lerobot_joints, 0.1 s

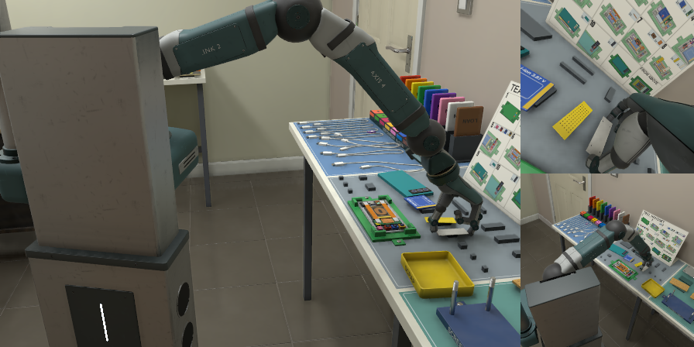R joints 78 63 76 11 0, 218 -645 18, -3 13 -99, 22 -97 -13, 45, tips 15 5 122, 15 87 123, 6 43 74. Torso joints 678. Base. Camera -832 -452 573, 90 20 -38, 21 -98 -3
{"j1.pos": 77.5, "j2.pos": 62.9, "j3.pos": 76.4, "j4.pos": 11.2, "j5.pos": -0.1, "grip.pos": 46, "thumb_x.pos": 15.1, "thumb_y.pos": 5.3, "thumb_z.pos": 122.3, "index_x.pos": 15.1, "index_y.pos": 86.5, "index_z.pos": 123.3, "middle_x.pos": 6.2, "middle_y.pos": 43.4, "middle_z.pos": 74.2, "t1.pos": 678.3, "forward.pos": 0.0, "left.pos": 0.0, "turn_left.pos": 0.0}

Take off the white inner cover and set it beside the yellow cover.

{"j1.pos": 77.6, "j2.pos": 61.6, "j3.pos": 77.1, "j4.pos": 11.9, "j5.pos": -0.1, "grip.pos": 49, "thumb_x.pos": 15.1, "thumb_y.pos": 4.5, "thumb_z.pos": 122.5, "index_x.pos": 15.1, "index_y.pos": 89.7, "index_z.pos": 123.0, "middle_x.pos": 6.2, "middle_y.pos": 43.4, "middle_z.pos": 74.4, "t1.pos": 678.2, "forward.pos": 0.0, "left.pos": 0.0, "turn_left.pos": 0.0}
